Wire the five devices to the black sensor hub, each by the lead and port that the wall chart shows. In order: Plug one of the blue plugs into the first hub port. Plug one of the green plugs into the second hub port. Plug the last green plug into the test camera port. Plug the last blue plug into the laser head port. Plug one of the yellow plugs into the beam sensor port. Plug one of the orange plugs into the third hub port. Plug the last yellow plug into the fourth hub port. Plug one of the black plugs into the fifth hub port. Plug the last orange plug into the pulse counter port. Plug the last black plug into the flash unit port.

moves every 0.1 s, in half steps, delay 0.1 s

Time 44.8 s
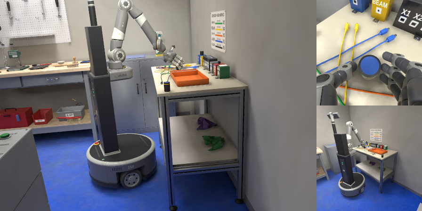C518 R536599831560571538554500416055t500459676i530538678m500538678r470538678e437471797

Rt500505500i500495500m500495500r500495500
Rt500505500i500495500m500495500r500495500
Rt500505500i500495500m500495500r500495500
Rt500505500i500495500m500499500r500495500
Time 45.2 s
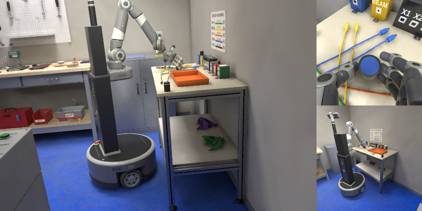C518 R536599831560571538554500416045t500464676i530532678m500533678r470532678e437471797

Rt500505500i500495500r500495500
Rt500500499i500495500r500495500
Rt500499500i500495500r500499500
Ri500495500
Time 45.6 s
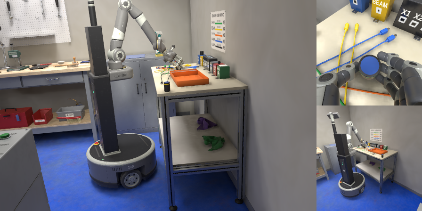C518 R536599831560571538554500416043t500466676i530526678m500533678r470528678e437471797

Ri500495500
Ri500495500
Ri500495500
Ri500495500
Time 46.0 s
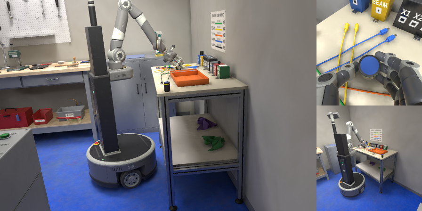C518 R536599831560571538554500416044t500465676i530521678m500533678r470528678e437471797

Ri500495500
Rt500511497i500496498m500494498r500494498
Rt500523493i500491496m500488497r500488497
Rt500532487i500486493m500483495r500483494
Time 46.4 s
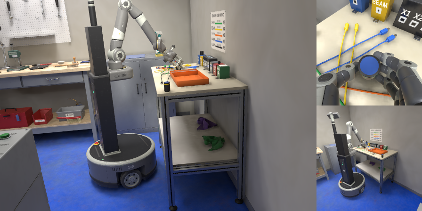C518 R536599831560571538554500416041t500467676i530517678m500531678r470527678e437471797

Rt500529489i500487495m500484496r500485496
Rt500523492i500489496m500486497r500487496
Rt500520494i500492497
hold
R500500500
R500494500t500524492i500490497m500485496r500486496
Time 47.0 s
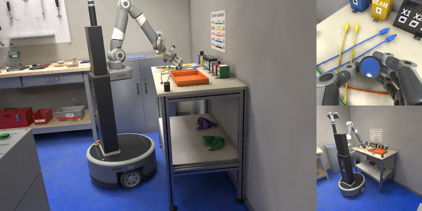C518 R536599831560571538554500416039t500469675i530516677m500531678r470526678e437471797

R501484499t500521493i500492497m500486496r500487496
R503466492t500522492i500492497m500485496r500487496
R505452482t500523491m500481495r500486496
R511446462t500526490i500495498m500479494r500485495
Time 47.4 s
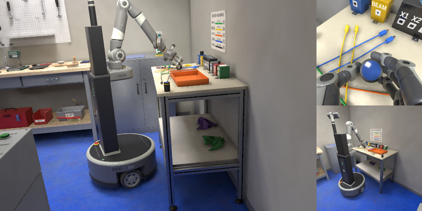C518 R536596830560571538554500416039t500471675i530511676m500533678r470525677e434469794

R518446446t500527489i500494498m500478494r500484495
R521450431
R526456410i500495498
R534462392
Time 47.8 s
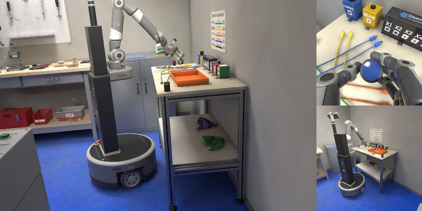C518 R539584819560570538554500416038t500471675i530510675m500533678r470525678e426467787

R537470381
R537478381
R537482381
R537486381i500496498m500477493r500483494
